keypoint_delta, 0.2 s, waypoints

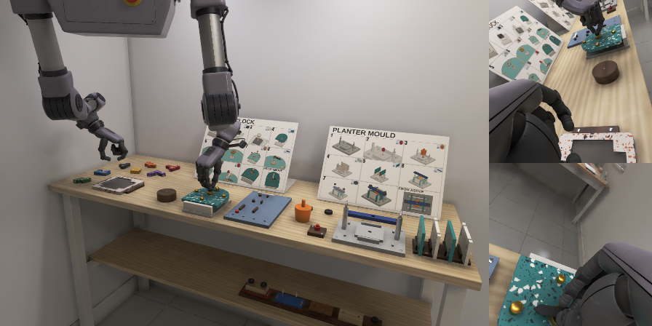R -111 433 1167, 0 100 0, -69 0 -72, 3, tips 15 38 125, 21 56 125, 5 55 124, -11 40 66, -27 38 60. L -508 396 1323, 6 99 -14, -99 4 -12, 14, tips 15 -26 109, 23 -67 110, 5 -43 74, -11 -40 66, -27 -38 59. Base. Camera 511, 1 28 96, 100 -2 0

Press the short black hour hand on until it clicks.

R500505498504500503497500496t500500500i500500500m500510505r500500500l500500500 L500500500495500499503500500t500500500i500500500m500500500r500500499l500500500 B500500500
